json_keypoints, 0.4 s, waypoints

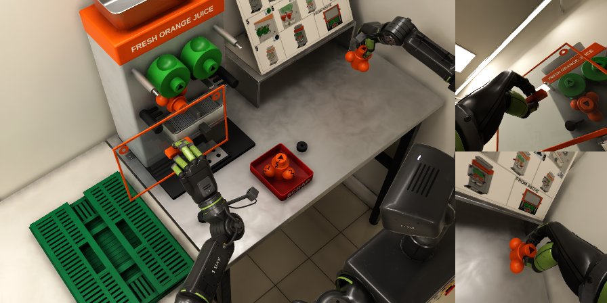R 608 -511 150, 14 -4 -99, 89 -44 14, 26, tips 15 26 124, 23 66 125, 6 67 125, -10 41 59, -21 40 53. L 540 247 324, 100 1 0, 0 0 -100, 11, tips 15 -32 124, 23 -58 125, 7 -58 125, -10 -43 56, -22 -42 51. Base. Camera -129 604 1305, 48 -36 -80, -62 -78 -2
{"right": {"points": [591.5, -506.9, 268.7, 587.5, -501.2, 146.7, 628.2, -521.4, 153.0], "thumb": [15.1, 25.7, 123.8], "index": [23.2, 66.0, 125.2], "middle": [5.5, 67.0, 125.0], "ring": [-9.5, 40.7, 58.8], "little": [-21.2, 39.9, 53.5]}, "left": {"points": [420.3, 245.6, 324.0, 540.3, 246.6, 308.3, 540.4, 246.6, 338.9], "thumb": [15.1, -32.3, 123.9], "index": [23.2, -57.8, 124.8], "middle": [6.8, -58.1, 124.8], "ring": [-10.1, -42.8, 55.7], "little": [-21.8, -41.9, 50.9]}, "base": [0.0, 0.0, 0.000]}

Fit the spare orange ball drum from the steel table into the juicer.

{"right": {"points": [539.3, -412.5, 296.8, 568.6, -414.7, 179.4, 595.3, -426.4, 190.4], "thumb": [17.1, 48.8, 116.1], "index": [21.7, 54.4, 121.9], "middle": [5.4, 55.5, 120.8], "ring": [-10.5, 42.3, 55.9], "little": [-21.4, 41.3, 50.8]}, "left": {"points": [420.7, 245.8, 324.4, 540.6, 246.8, 314.1, 540.7, 246.8, 334.1], "thumb": [17.9, -56.3, 115.8], "index": [22.2, -48.8, 120.8], "middle": [5.5, -49.2, 120.8], "ring": [-10.1, -42.6, 55.8], "little": [-21.3, -41.2, 51.2]}, "base": [0.1, 0.0, 0.000]}
